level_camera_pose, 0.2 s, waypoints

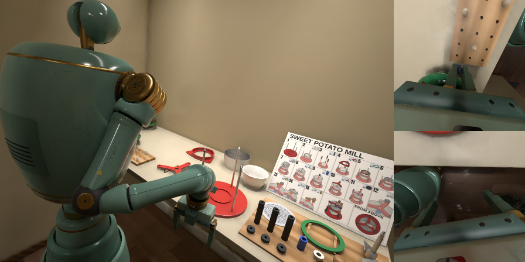R 44 509 473, 0 100 0, 91 0 -42, 110. L -325 427 1029, 0 100 0, -65 0 -76, 12. Base. Camera 508, 4 32 95, 99 -11 0
R511627368500600500591500458110 L419607507500600500435500424012 B500500500

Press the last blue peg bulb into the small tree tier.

L415604507500600500423500436000
